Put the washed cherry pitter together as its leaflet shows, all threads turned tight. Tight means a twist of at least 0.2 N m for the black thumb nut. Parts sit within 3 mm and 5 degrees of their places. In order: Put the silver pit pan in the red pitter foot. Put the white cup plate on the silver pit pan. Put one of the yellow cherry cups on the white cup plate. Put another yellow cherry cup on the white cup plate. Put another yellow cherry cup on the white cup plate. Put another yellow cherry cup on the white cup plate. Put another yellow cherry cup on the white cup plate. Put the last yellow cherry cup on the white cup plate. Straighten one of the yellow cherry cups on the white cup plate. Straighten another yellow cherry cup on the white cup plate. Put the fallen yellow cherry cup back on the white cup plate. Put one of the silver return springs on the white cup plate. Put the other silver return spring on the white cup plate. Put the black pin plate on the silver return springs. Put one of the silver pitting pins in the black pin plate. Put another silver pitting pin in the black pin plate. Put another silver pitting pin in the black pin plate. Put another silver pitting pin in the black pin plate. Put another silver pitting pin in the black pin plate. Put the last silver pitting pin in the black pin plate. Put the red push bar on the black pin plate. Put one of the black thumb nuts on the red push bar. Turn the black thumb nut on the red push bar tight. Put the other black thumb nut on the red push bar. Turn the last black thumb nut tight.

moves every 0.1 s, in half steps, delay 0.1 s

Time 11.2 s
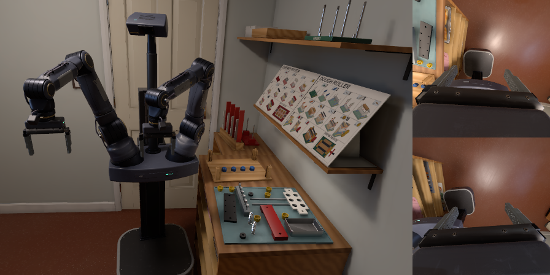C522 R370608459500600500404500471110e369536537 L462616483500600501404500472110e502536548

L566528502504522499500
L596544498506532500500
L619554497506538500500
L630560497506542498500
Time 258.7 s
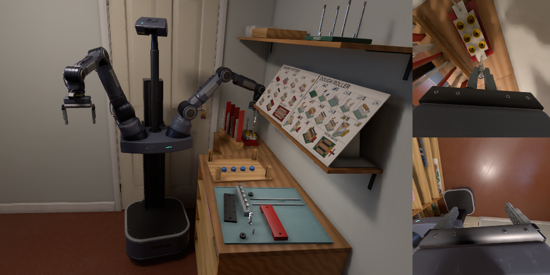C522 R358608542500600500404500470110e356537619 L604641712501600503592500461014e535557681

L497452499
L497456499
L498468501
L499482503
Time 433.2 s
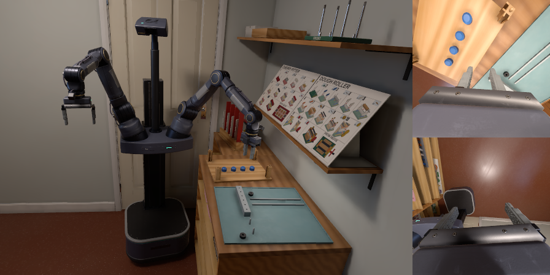C522 R359608541500600500404500470110e356537619 L572657566499600501567501426040e527562614

L509556387497456499500
L509550398497460499500
L508540424497466499500
L505526452499470498500
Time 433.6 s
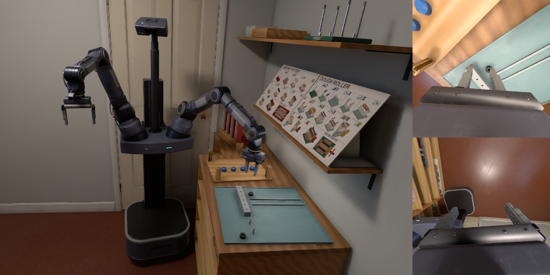C522 R359608541500600500404500470110e356537619 L573669543500600501586501449040e528581598

L504526467500478500500
L503538470
L502550474
L502548487
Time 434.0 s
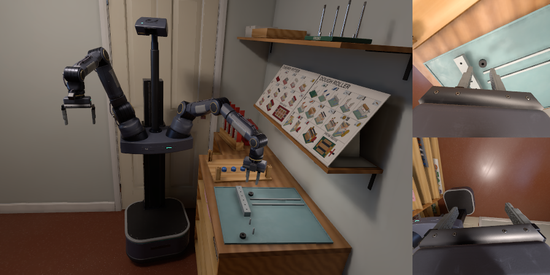C522 R359608541500600500404500470110e356537619 L574676535499600501592501460040e528594593

L501534496497500499500
L500514500
hold
hold
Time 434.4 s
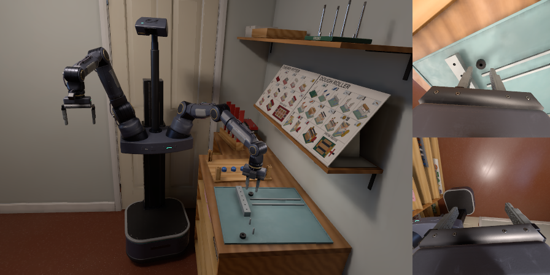C522 R359608541500600500404500470110e356537619 L574682533500600500592500460040e529597592

hold
hold
L501498504
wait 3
L498514507
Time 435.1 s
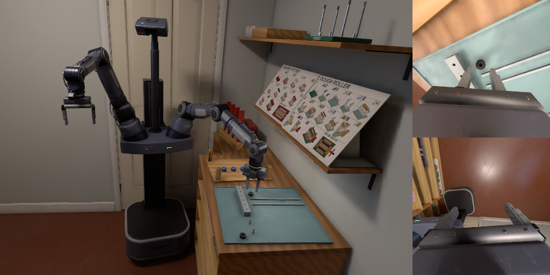C522 R359608541500600500404500470110e356537619 L575682534500600500592500460040e529597592

L499532511
L499540511
L500536506500500500480
L499522503
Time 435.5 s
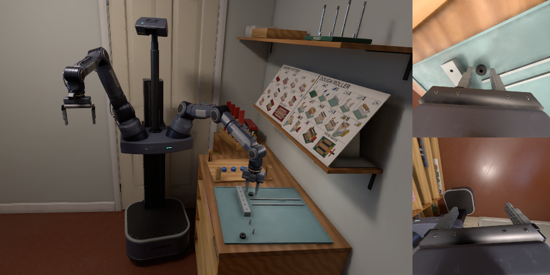C522 R359608541500600500404500470110e356537619 L575689535500600500592500460040e529599592

L501508502
hold
hold
hold
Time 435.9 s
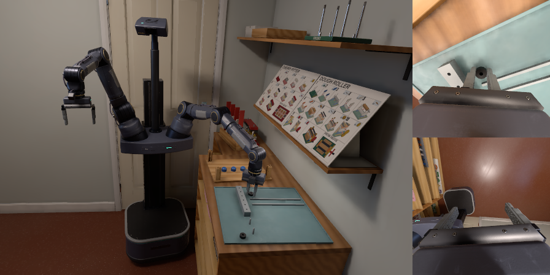C522 R359608541500600500404500470110e356537619 L575691535500600500592500460025e530601592

L498500501500500500494
hold
hold
L499480503
L497458505
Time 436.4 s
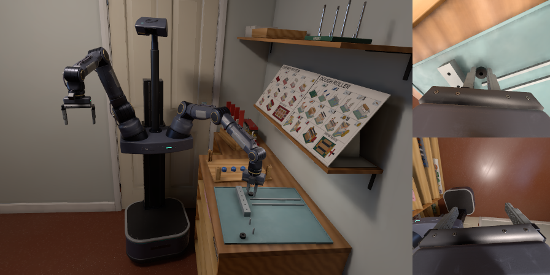C522 R359608541500600500404500470110e356537619 L575690535500600500592500460024e530600592

L499426515
L495404531500498500500
L493406555500490500500
L490420577500482500500
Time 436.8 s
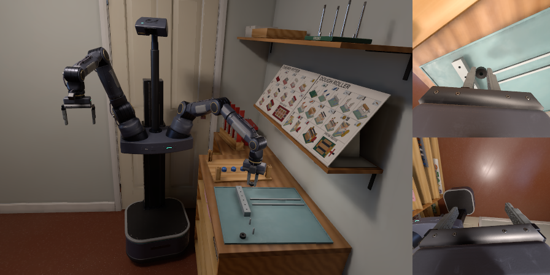C522 R359608541500600500404500470110e356537619 L574675539500600499592500461024e528589595

L488432603502476499500
L485440621503474501500
L485446627501474502500
L486446629501474502500
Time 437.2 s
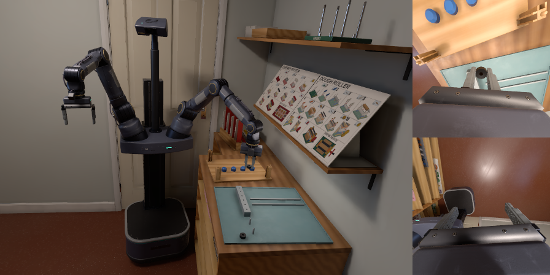C522 R359608541500600500404500470110e356537619 L571660564500600500598500480024e523561612

L484444630500474500500e478422594
L484444630502474499500e478432598
L484446630503476501500e473442597
L484446630503474501500
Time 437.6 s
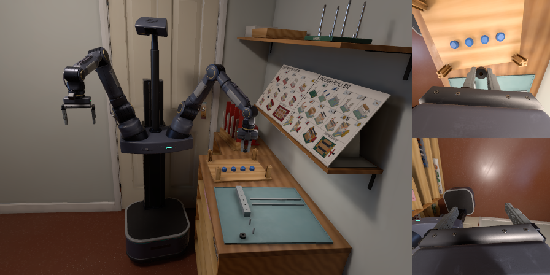C522 R359608541500600500404500470110e356537618 L568650588500600499600500496024e520548627

L484446630501474502500
L485446627501474502500
L486446629502474499500
L486444631502474499500
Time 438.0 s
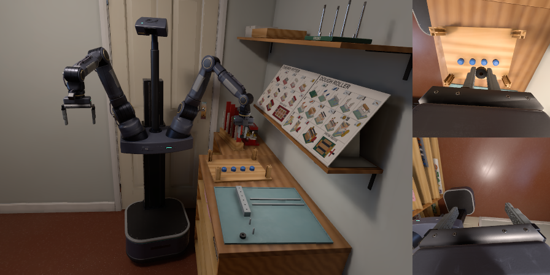C522 R359608541500600500404500470110e357537618 L565637618500600499598500517024e510538657

L486444629503474501500
L486446629503474501500
L486444631502474499500
L487444633502474499500
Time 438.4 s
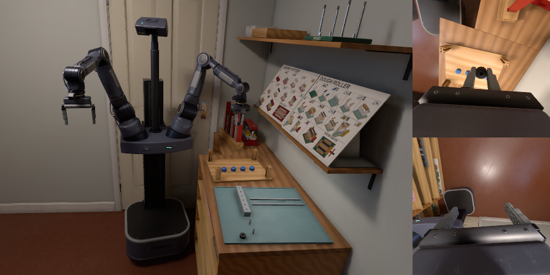C522 R359608541500600500404500470110e357537618 L562627641500600499594500533024e503538677

L486444631503474501500
L488444630503472501500
L501446632502470499500
L519452635502470499500e474506517
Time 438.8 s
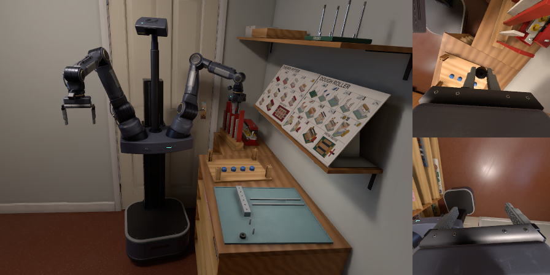C522 R359608541500600500404500470110e357537618 L560615671500600499585500553024e487542697

L546466626503476501500e512500498
L568480617503486501500e547496482
L577492593502492499500e567498474
L579498573502494499500e574506482
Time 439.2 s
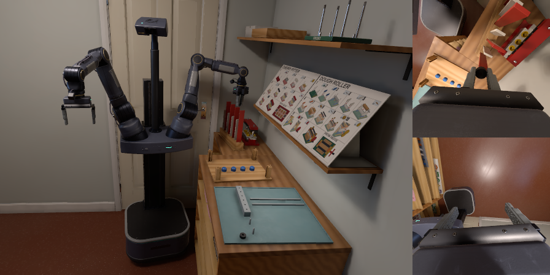C522 R359608541500600500404500470110e357537618 L570611693499600499578501563024e491542696

L579500560503494497500e575522505
L581500555503492497500e574542533
L581502555501492497500e576562551
L583506548501486497500
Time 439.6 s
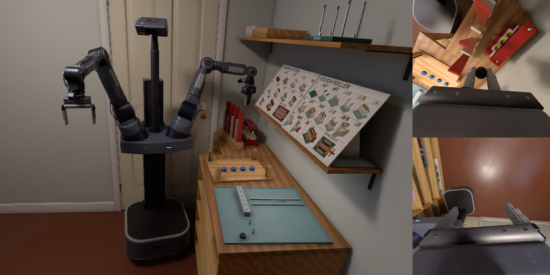C522 R359608541500600500404500470110e357537618 L588612707499600499574501567024e511550701

L585514533502476499500
L573524518502474499500
L548540505502482499500
L522552503501492497500
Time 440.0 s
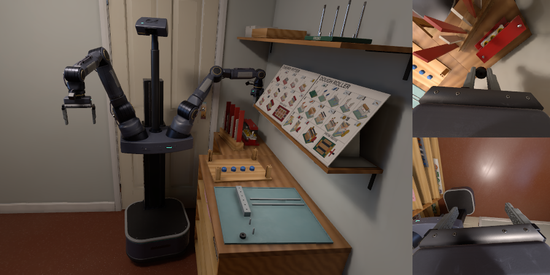C522 R359608541500600500404500470110e357537618 L603618711499600500563501578024e525563705

L506562500
L500568500
L498570501
L498566501
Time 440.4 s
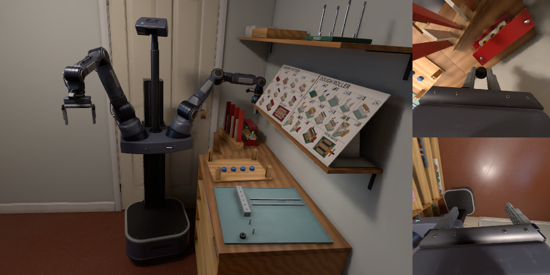C522 R359608541500600500404500470110e357537618 L604632711500600500562500578024e526566708

L498552501
L498534501
L500516500
L499504498
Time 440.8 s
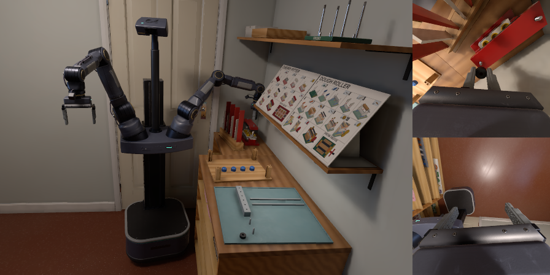C522 R359608541500600500404500470110e357537618 L604641712500600500562500578024e527569710

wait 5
L497498499
hold
L497498499
hold
hold
L498514501
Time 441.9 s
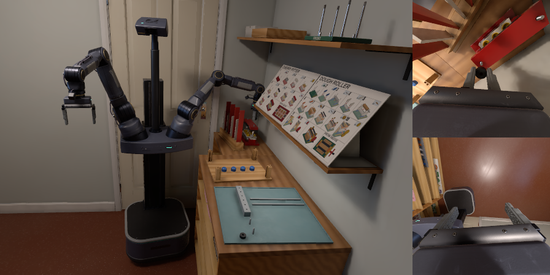C522 R359608541500600500404500470110e357537618 L604641711500600500562500578024e527569710

L498530501
L498536501
L497532499
L497524499
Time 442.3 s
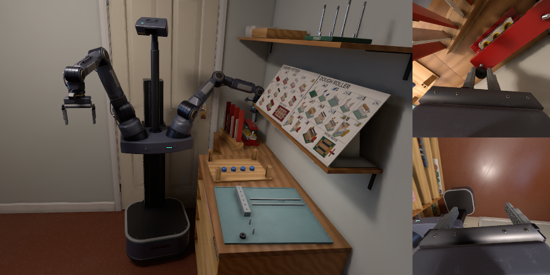C522 R359608541500600500404500470110e357537618 L604647711500600500562500578024e527571711

L498514501
L498512501
L498512501
hold
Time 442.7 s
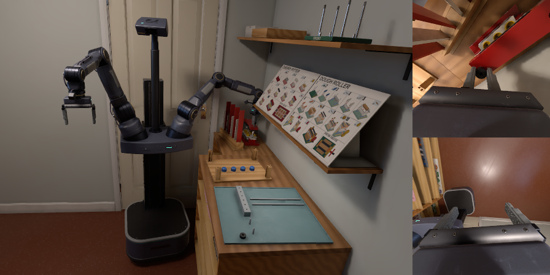C522 R359608541500600500404500470110e357537618 L604651711500600500562500578025e528572712

hold
hold
L497506499
L497510499
